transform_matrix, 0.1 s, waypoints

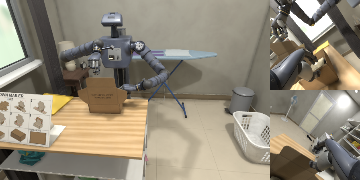R 591 -4 330, 34 2 -94, 94 5 34, 33, tips 15 23 124, 24 71 126, 6 71 125, -10 40 66, -21 39 59. L 477 121 99, 3 -59 -81, -4 81 -59, 28, tips 15 -25 124, 24 -69 126, 6 -68 125, -10 -40 66, -21 -39 60. Base. Camera 1597 385 745, -87 -13 -47, -12 99 -3
right matrix: -0.051 0.939 0.340 0.591 0.999 0.048 0.018 -0.004 0.001 0.341 -0.940 0.330; gripper: 0.033; thumb: 0.015 0.023 0.124; index: 0.024 0.071 0.126; middle: 0.006 0.071 0.125; ring: -0.010 0.040 0.066; little: -0.021 0.039 0.059
left matrix: -0.999 -0.041 0.031 0.477 -0.051 0.808 -0.586 0.121 -0.001 -0.587 -0.810 0.099; gripper: 0.028; thumb: 0.015 -0.025 0.124; index: 0.024 -0.069 0.126; middle: 0.006 -0.068 0.125; ring: -0.010 -0.040 0.066; little: -0.021 -0.039 0.060
base: 0.000 0.000 0.000

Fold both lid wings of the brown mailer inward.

right matrix: -0.051 0.939 0.340 0.592 0.999 0.048 0.018 -0.004 0.000 0.341 -0.940 0.311; thumb: 0.015 0.023 0.125; index: 0.024 0.071 0.125
left matrix: -0.999 -0.041 0.030 0.476 -0.051 0.808 -0.586 0.121 0.000 -0.587 -0.809 0.079; index: 0.024 -0.069 0.125; ring: -0.010 -0.041 0.066; little: -0.021 -0.039 0.058
